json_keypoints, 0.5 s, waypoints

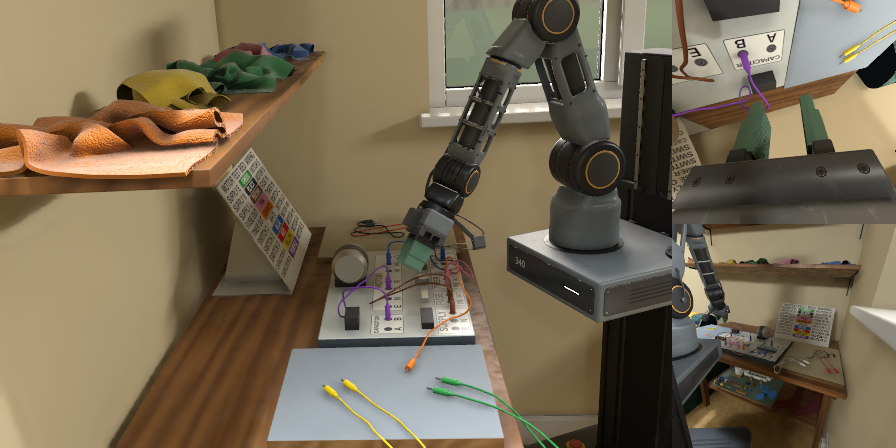R 453 -12 164, 59 8 -80, 17 96 22, 34. Base. Camera 1025 1191 676, -32 -90 -31, -93 35 -6
{"arm": {"points": [382.5, -21.7, 260.5, 448.9, -37.7, 158.2, 458.1, 13.8, 170.2]}, "base": [0.0, 0.0, 0.000]}

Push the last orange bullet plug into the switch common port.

{"arm": {"points": [418.2, 37.0, 270.6, 458.8, 25.7, 155.1, 492.6, 61.9, 175.9]}}
